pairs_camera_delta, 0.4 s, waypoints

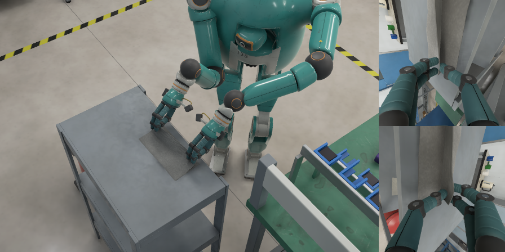R -111 3 1570, -49 86 17, -42 -7 -90, 0, tips 0 2 144, 12 25 145, -12 12 148. L 17 106 1486, -55 80 22, 51 12 85, 0, tips 0 1 145, 12 -14 148, -12 -14 148. Camera 2152, 1 -63 -78

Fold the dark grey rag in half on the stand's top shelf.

R: position x=+5 y=-2 z=+5 rotation rx=+0.6 ry=+0.6 rz=+0.1 thumb thumb_x=+0 thumb_y=+12 thumb_z=-7 index index_x=+0 index_y=-4 index_z=-1 middle middle_x=+0 middle_y=-17 middle_z=-7 | L: position x=+2 y=+2 z=+2 rotation rx=+0.7 ry=+0.4 rz=-0.9 thumb thumb_x=+0 thumb_y=-15 thumb_z=-8 index index_x=+0 index_y=+15 index_z=-6 middle middle_x=+0 middle_y=+15 middle_z=-6
